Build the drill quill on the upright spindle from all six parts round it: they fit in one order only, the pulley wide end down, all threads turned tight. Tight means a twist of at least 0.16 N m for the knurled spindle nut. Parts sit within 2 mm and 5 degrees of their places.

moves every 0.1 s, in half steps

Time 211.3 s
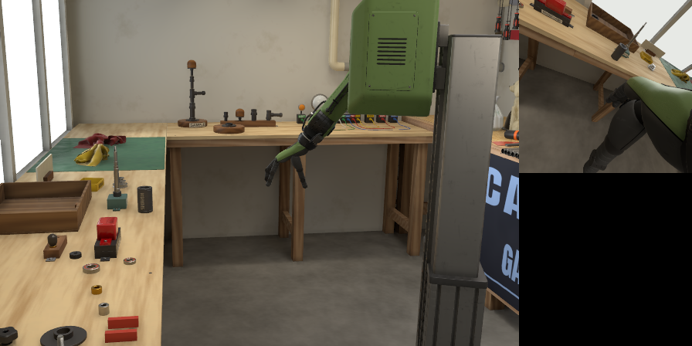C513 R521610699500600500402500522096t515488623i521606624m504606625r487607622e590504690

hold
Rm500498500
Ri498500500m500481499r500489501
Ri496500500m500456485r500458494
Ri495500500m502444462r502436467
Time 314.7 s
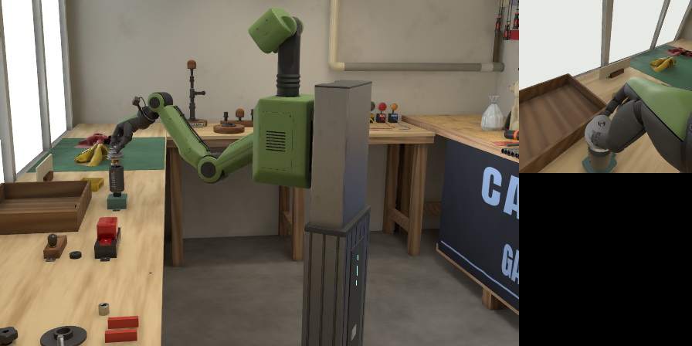C513 R378589735460587470435496576016t520526624i517569625m506545562r490543556e462601712

R493552504498500493500
R490550506
R491544504
R493544504
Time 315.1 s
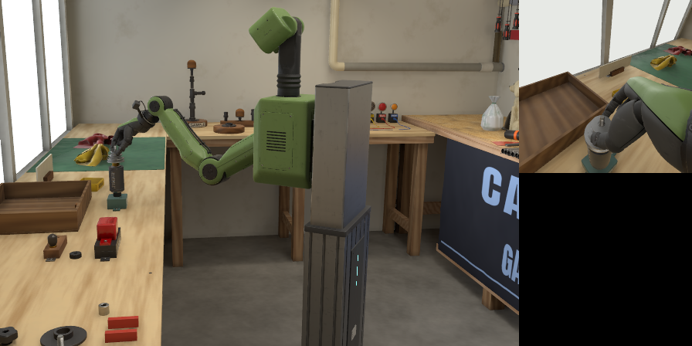C513 R378592735460587470435496576017t520525624i517568625m506545562r490543556e463602712

R491548504
hold
R491546504
R493534504
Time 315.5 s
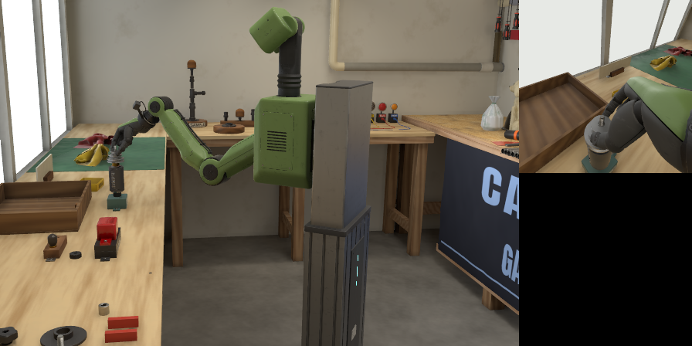C513 R378592735460586470435496576017t521525624i517568625m506545562r490543556e463603712

R495522503
R496510501
R498502500
R500502500
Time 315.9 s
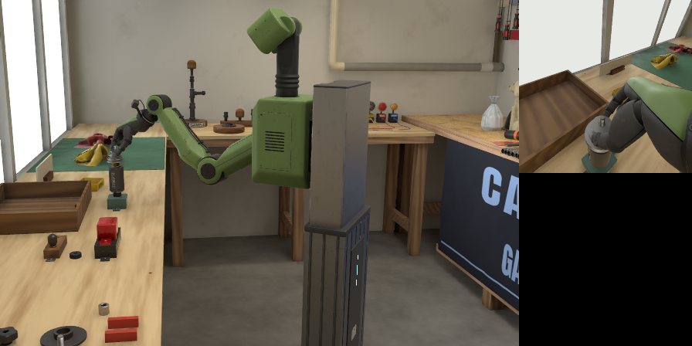C513 R378592735462587469435499576017t519525624i516569625m506545562r490543556e462602712

hold
hold
R501504502t500513497i501487497
Rt501500500i500499500
Rt500498500i500502500
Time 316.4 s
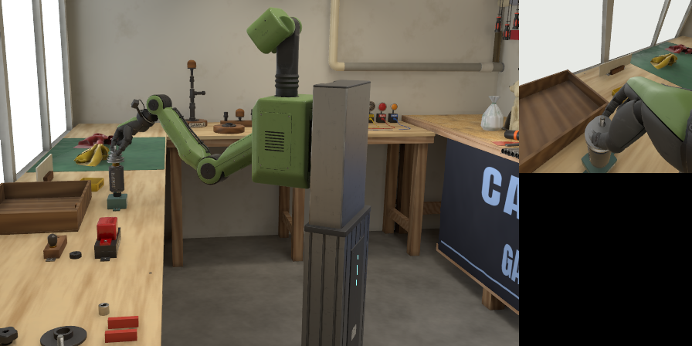C513 R378592735462587469435499576017t519525624i517569625m506545562r490543556e462602712

R501502504t499500500i500501500
R506496508500502500500t499499500i500502500
R514486512500504500500t500498500i500503500
R524476521500508500500t498494500i499505500m500499504r500499504
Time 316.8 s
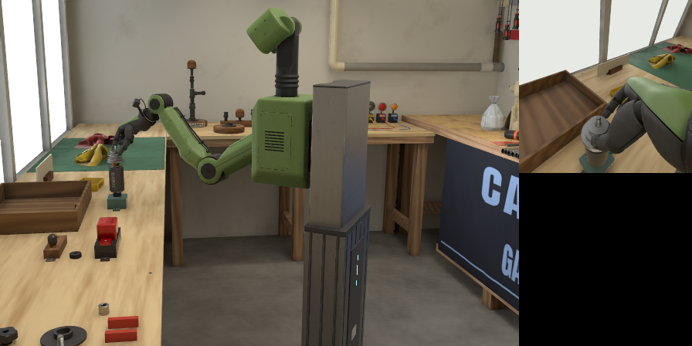C513 R379591736462587470436499577021t519522624i517571625m506545562r490543556e463602713

R532468527500510500500t497495500m500498507r500498506
R536464528500512500500m500499508r500498508
R534466527500512500500i499501500m500499507
R526474521500510500500t499500500m500500505r500499504
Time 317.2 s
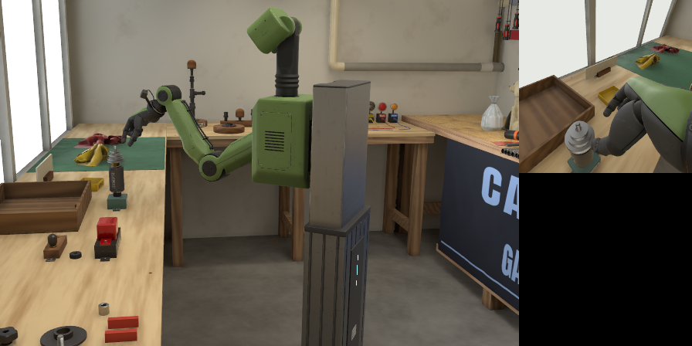C513 R387584742459587473443499582027t516518624i516575625m506544571r490540564e464600718

R517482513r500500502
R509490506m500500502
Rr500500501
hold
hold
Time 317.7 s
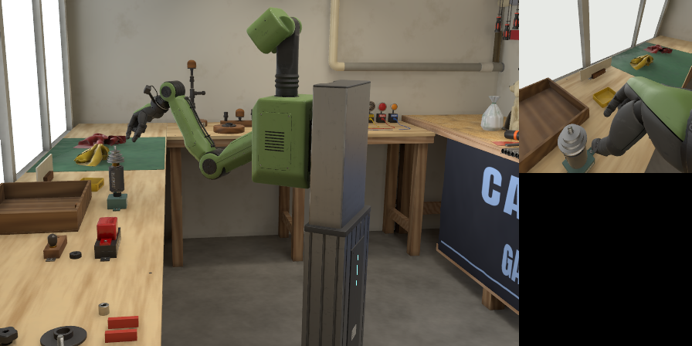C513 R389581744459587474445498584027t516518624i515575625m506543574r490540566e464599720

B498500503
B490500513
B479499528
R503496495500500500500 B469499544
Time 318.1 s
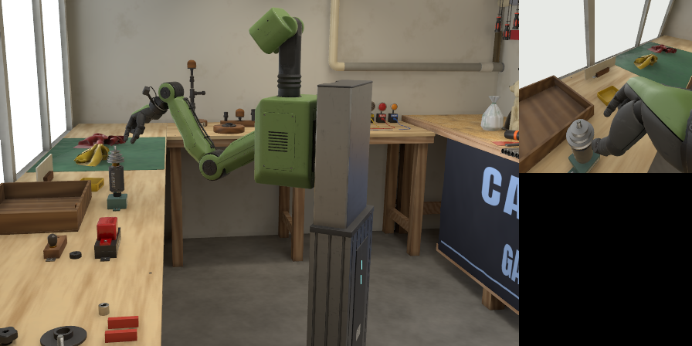C513 R388582737460587472442499581027t516518624i515575625m506543574r490540566e465599715

B461498555
B454497564
R502500500 B449497569
B447497570
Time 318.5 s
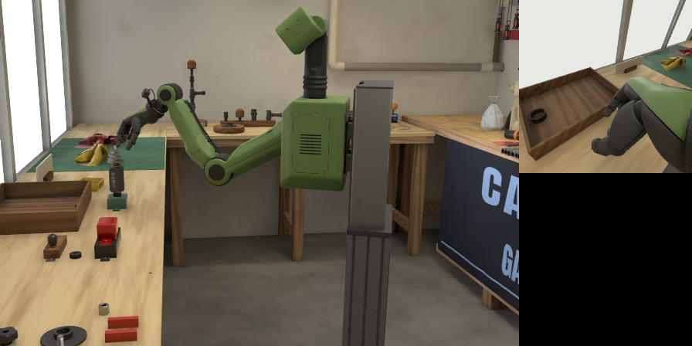C513 R392581702466587465427499569027t516518624i515575625m506543574r490540566e470599696

R502498499 B448497571
B451497569
B456497561
R498502501 B463498550
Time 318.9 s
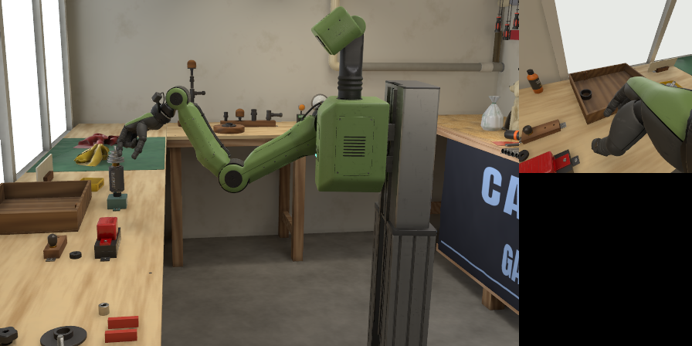C513 R402581669473587460416499554027t516518624i515575625m506543574r490540566e482599675

R499502504 B473499536
B483499523
B493499511
R496504501 B500499508
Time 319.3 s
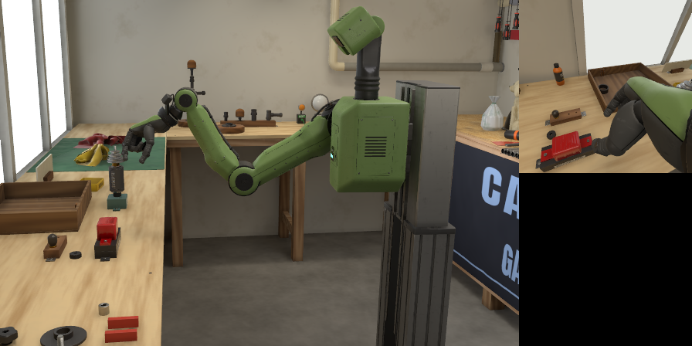C513 R410581653477587457411499546027t516518624i515575625m506543574r490540566e487599669

B504499516
R499500498 B505499530
B507500542
B508500552
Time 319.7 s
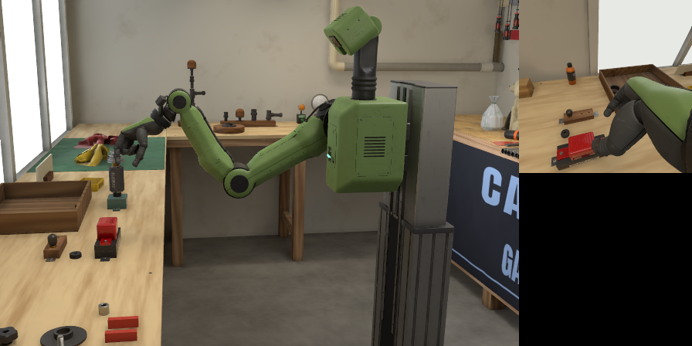C513 R407581640480587455408499539027t516518624i515575625m506543574r490540566e483599661

R499500498 B510500561
B511500568
R500500498 B512500573
B512500577
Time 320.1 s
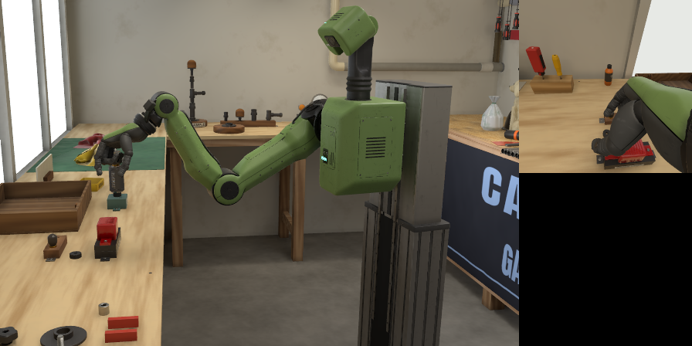C513 R405581605489587452402499520027t516518624i515575625m506543574r490540566e475599640

R500500498 B512500579
B513501579
B513500577
B512500573
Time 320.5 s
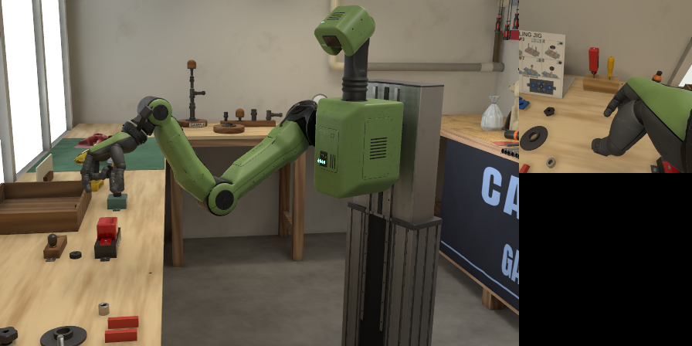C513 R411581564501587451400499497027t516518624i515575625m506543574r490540566e471599615

B510500566
B509500559
B508500549
B507500538
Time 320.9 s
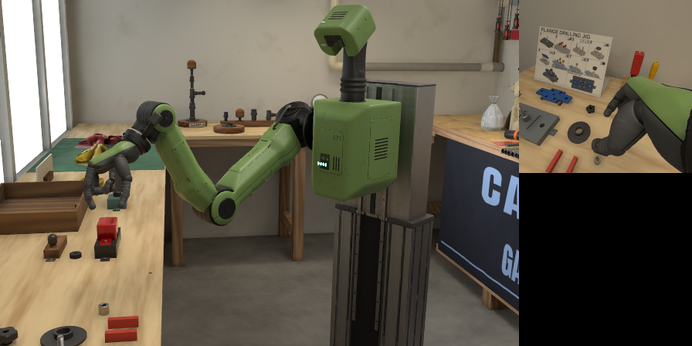C513 R421581537508587452402499481027t516518624i515575625m506543574r490540566e472599595

R500500502 B505500525
B502500512
R501500504
R501498504
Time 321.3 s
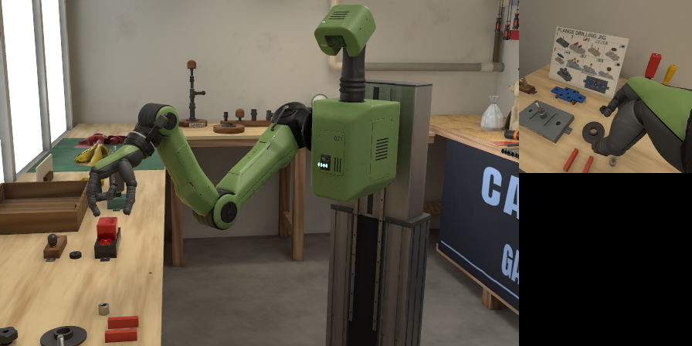C513 R426581526511587453403499474027t516518624i515575625m506543574r490540566e473599590

hold
hold
hold
hold
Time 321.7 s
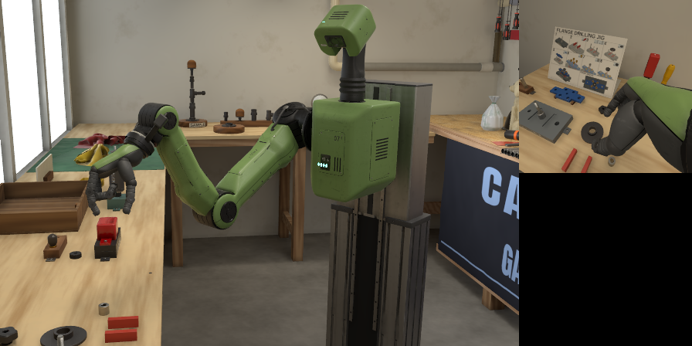C513 R426581527511587453403499475027t516518624i515575625m506543574r490540566e473599590

R500500502
R489506512502504500500
R475516525504508501500
R458526543504514501500
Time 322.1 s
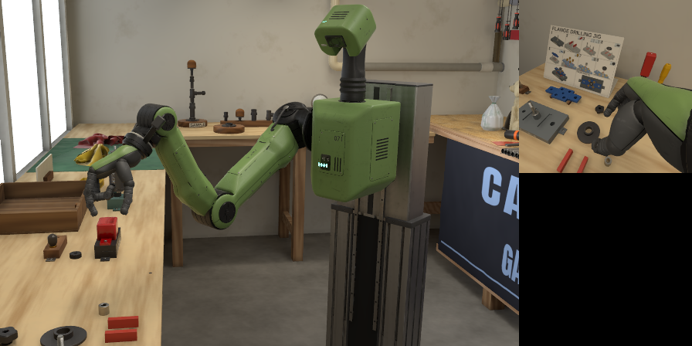C513 R423583530510588454403499477027t516518624i515575625m506543574r490540566e472600592

R444532558506518501500
R439538569508520500500
R438542573508522500500
R439542577508524500500
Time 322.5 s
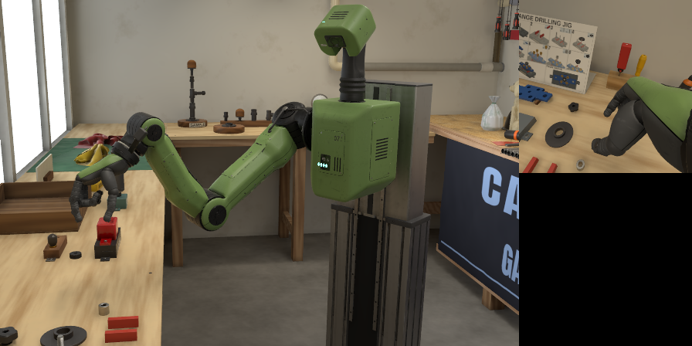C513 R410591544502591458400499493027t516518624i515575625m506543574r490540566e466604603

R442540580508524500500
R446540581510524501500
R448542584511524499500
R451542587509526498500
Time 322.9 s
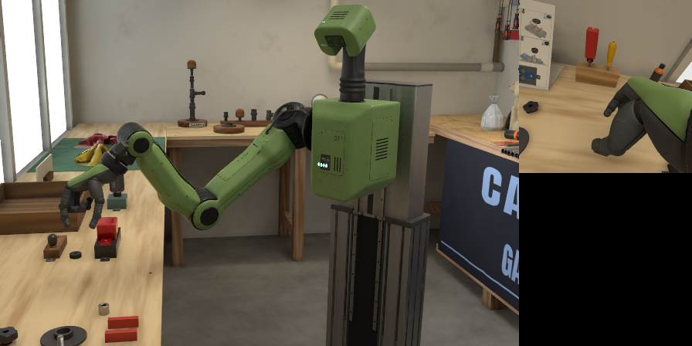C513 R398600562496593464401499511027t516518624i515575625m506543574r490540566e461607616

R455542587509526498500
R459542588509528498500
R460542591509528498500
R464542592509528498500
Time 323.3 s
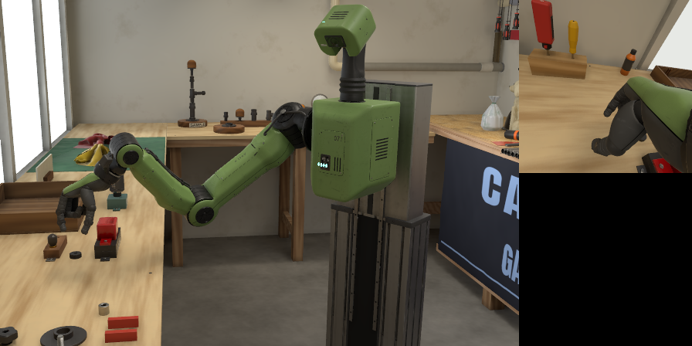C513 R389610581490595472405500531027t516518624i515575625m506543574r490540566e458609630

R468542593509530496500
R470540593507532496500
R474540594507532496500
R479540590507532496500
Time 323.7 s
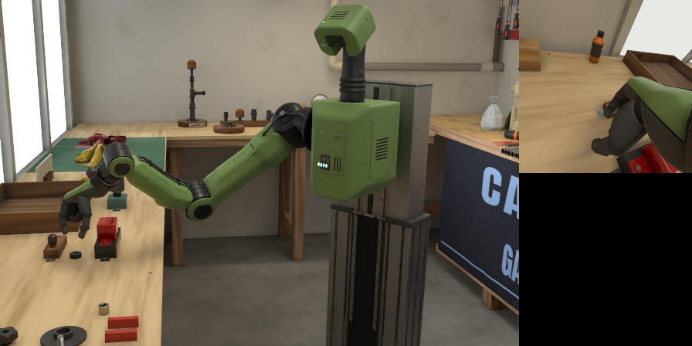C513 R382619601488597480415500552027t516518624i515575625m506543574r490540566e457609643

R483536582507530496500
R490526562505524497500
R496516540502516499500
R499508520502508499500
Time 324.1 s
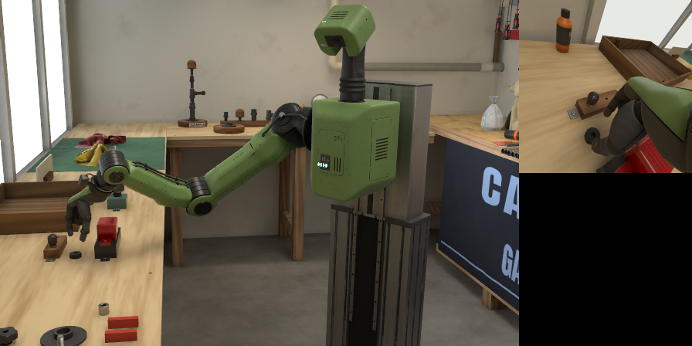C513 R379625615487598485426500567027t516518624i515575625m506543574r490540566e456608650

hold
R500498500
hold
hold
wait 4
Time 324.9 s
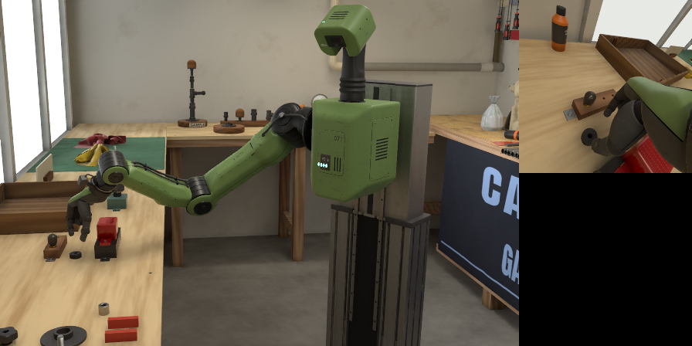C513 R379625616487598486426500568027t516518624i515575625m506543574r490540566e456608650

R499512496500498500500
R497528495500496500500
R497542495500494500500
R498548493500492500500
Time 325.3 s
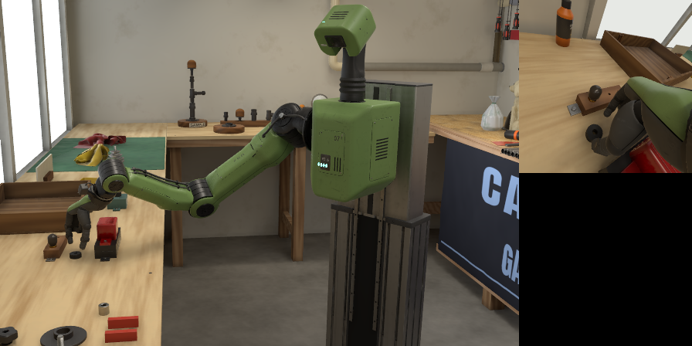C513 R379632615488598486424500565027t516518624i515575625m506543574r490540566e458610650

R498542493500494500500
R497528495500496500500
R499514498
hold
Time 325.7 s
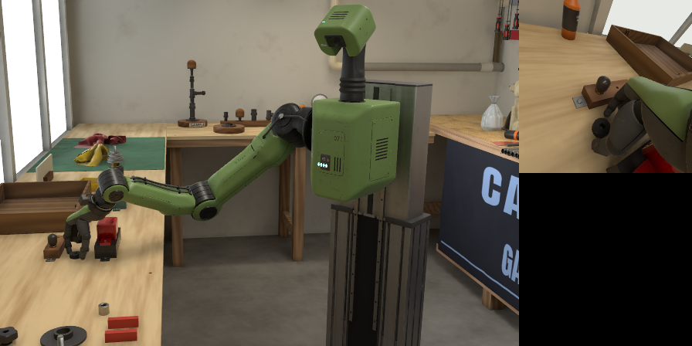C513 R378637614488598485422500563027t515518624i515575625m506543574r490540566e459612650

R500500500
Rt500504500i500496500
Rt499512500i500488500
Ri500488500
Rt500502500i500498500
Rt501504499i501496499m500500499r500500499
Rt501508497i502491497m500500497r500500497
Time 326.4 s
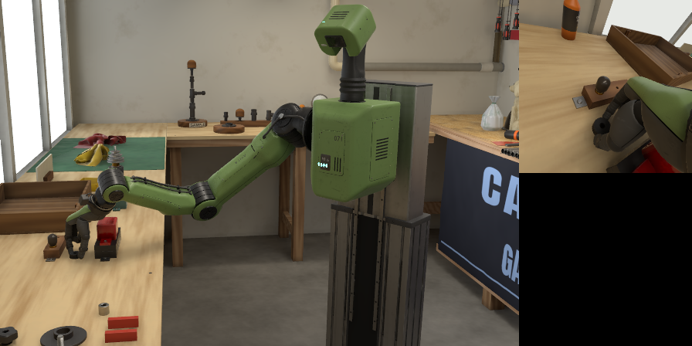C513 R378637614488598485422500563016t515525625i515568626m506543574r490540566e459612650

Rt501509498
Rt501510498i501490498m500500497r500500497
Rm500500497r500500497
Rm500500497
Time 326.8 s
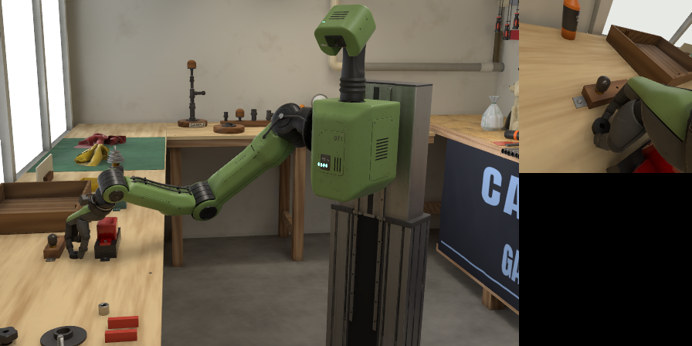C513 R378637614488598485422500563014t515526624i516566625m507543570r490540562e459612650

Rm500500497r500500497
R500498500t500508498i500493498m500500497r500501497
R500482502t500505499i500496499m500500497
R497464503500504500500m500501498r500501499
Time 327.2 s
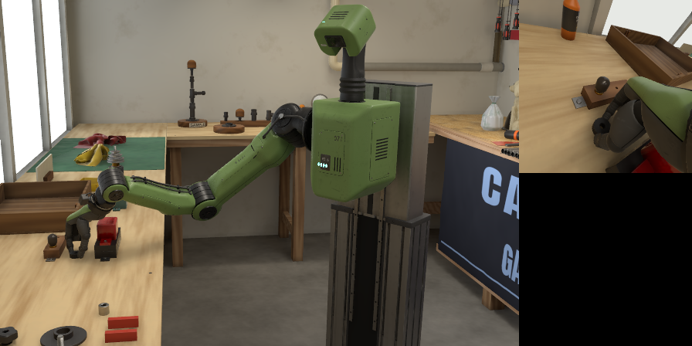C513 R378636614488598485422500563014t515526624i515566625m507543566r490541559e459611650

R488442514500510500500r500501500
R479426526500516500500m500501501
R469418540500518500500i501494498m500500501
R462420552500518500500t500506499i501493498
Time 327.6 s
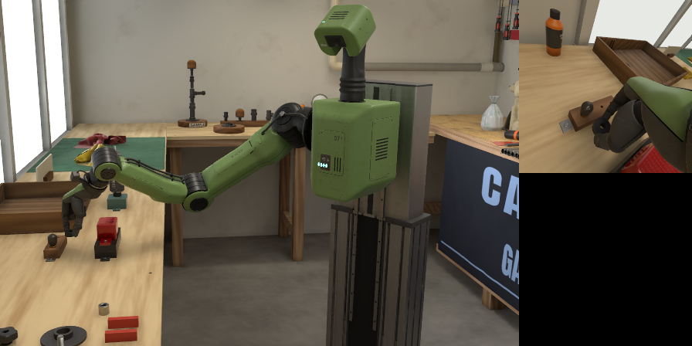C513 R373621620487598486429500571015t515526624i515567625m507544566r490542559e453604649

R460422558500516500500t500508499i501492498m500500499r500500499
R460422560500512500500t501509498i501491498m500501498r500501498
R464422561500508500500t501511498
R465422563500506500500t501511497i501489497m500500498
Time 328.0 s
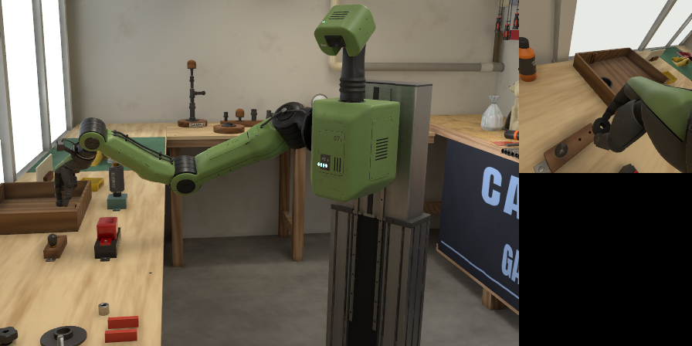C513 R365604633486598488436501577015t515526624i515566625m507545565r490543557e446591650

R465424563i502489497m500500498
R467424564501498502500r500500499
R470428562501494502500
R475434558502490500500
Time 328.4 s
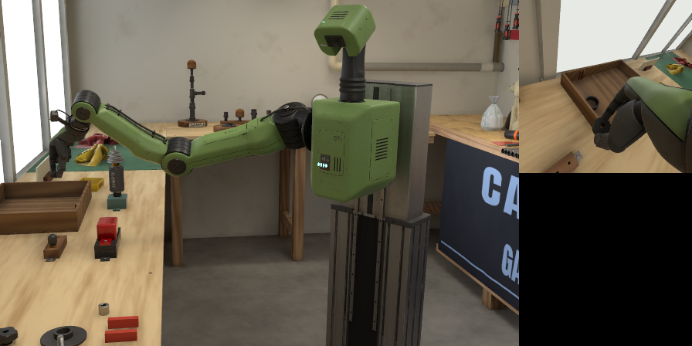C513 R357588646486598487436500576014t515526624i516566625m507545563r490543556e442578653

R483450543500492500500
R489468528500494500500
R495484513
R497494503
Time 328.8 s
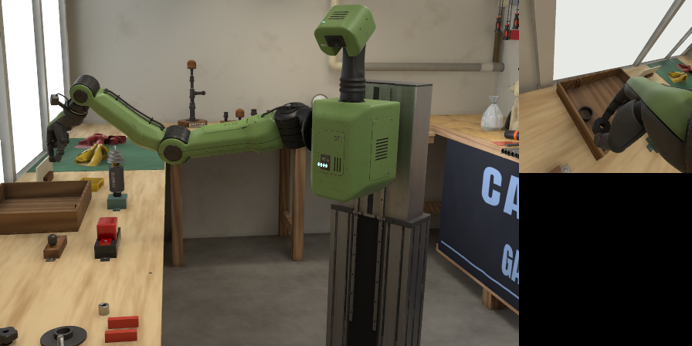C513 R354580653487598487432501573014t515526624i516566625m507545563r490543556e440571655

R500500500501500502500
hold
hold
B500500499
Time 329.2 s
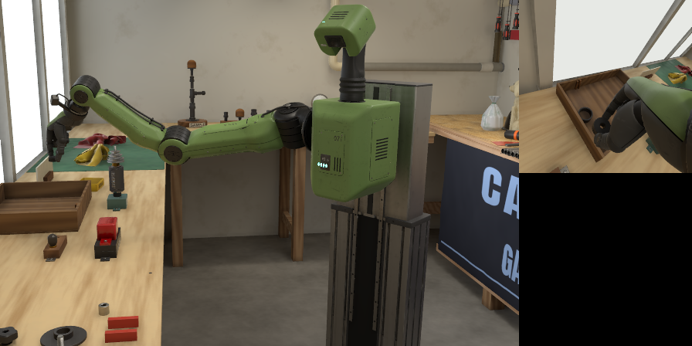C513 R354580654486598487432500573014t515526624i516566625m507545563r490543556e440572655

B500500492
B500500477
R501498502 B500500460
R500498506498500500500 B500500446
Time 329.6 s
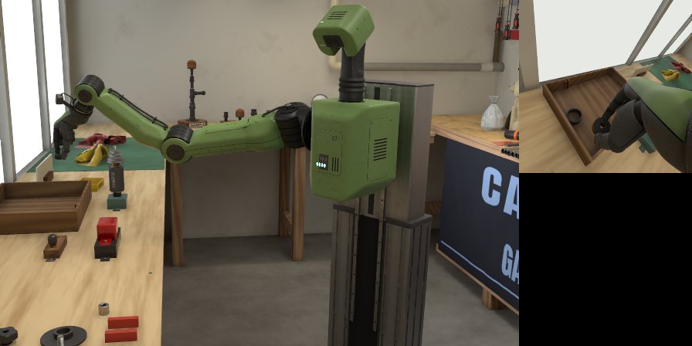C513 R356580666485598489437499577014t515526624i516566625m507545563r490543556e442572663

R500498506 B500500436
Rt501507499i500493499 B500500431
Rt501504499i500496499m500500501r500500501 B500500431
Rm500499502r500499502 B500500436
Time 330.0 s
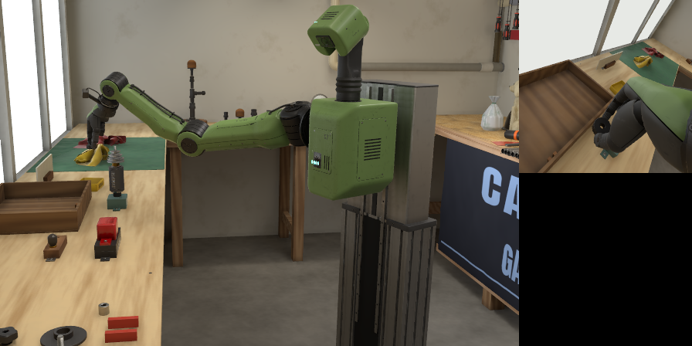C513 R369580709484598491454500589015t515526624i515567625m507545563r490543556e452571687

Rm500499503r500499503 B500500443
Rt501506499i501494499 B500500455
Rt501507499i501493499 B500500470
R499500496t500509498i501491498m500501499r500501499 B500500486
